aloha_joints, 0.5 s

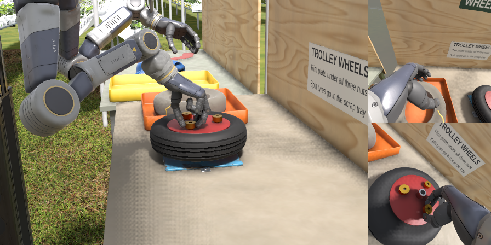R joints 69 31 -107 115 6 -73 41, 419 -111 110, 1 2 -100, 99 13 1, 22, tips 14 28 124, 25 64 125, 6 65 126, -9 42 57, -22 41 51. L joints 82 22 -45 107 61 -82 11, 460 312 241, 23 -64 -73, -96 -27 -6, 65, tips 15 -7 124, 21 -87 125, 4 -87 126, -13 -87 122, -28 -89 109. Torso joints 716. Base. Camera 290 -1253 457, 9 95 -29, 99 -11 -3
[1.426, 0.388, -0.793, 1.867, 1.067, -1.428, 0.183, 0.68, 0.015, -0.007, 0.124, 0.021, -0.087, 0.125, 0.004, -0.087, 0.126, -0.013, -0.087, 0.122, -0.028, -0.089, 0.109, 1.213, 0.537, -1.873, 2.004, 0.108, -1.280, 0.724, 0.23, 0.014, 0.028, 0.124, 0.025, 0.064, 0.125, 0.006, 0.065, 0.126, -0.009, 0.042, 0.057, -0.022, 0.041, 0.051, 0.716, 0.000, 0.000, 0.000]

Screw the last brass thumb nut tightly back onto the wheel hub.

[1.426, 0.388, -0.793, 1.864, 1.068, -1.428, 0.182, 0.67, 0.015, -0.007, 0.124, 0.021, -0.087, 0.125, 0.004, -0.088, 0.126, -0.013, -0.087, 0.122, -0.028, -0.089, 0.109, 1.132, 0.962, -1.847, 1.868, 0.952, -0.877, -0.071, 0.39, 0.015, 0.020, 0.124, 0.023, 0.072, 0.125, 0.006, 0.073, 0.125, -0.010, 0.040, 0.063, -0.022, 0.039, 0.057, 0.716, 0.000, 0.000, 0.001]
